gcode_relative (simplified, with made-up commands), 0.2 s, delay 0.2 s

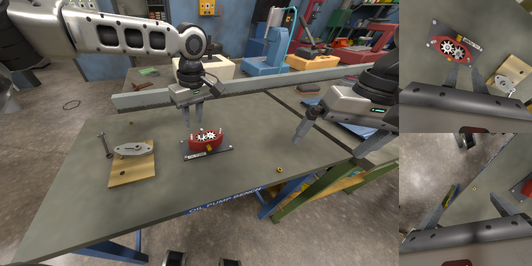R 350 -250 170, 0 0 -100, 20 98 0, 110. L 451 68 131, 0 0 -100, -63 78 0, 30. Base. Head 7 43. Camera 122 9 392, 72 8 -69, 11 -99 0

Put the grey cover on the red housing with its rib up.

T2 G91 G1 X-7.6 Y29.2 Z-0.4 A-0.1 B0.4 C8.6 S48.4
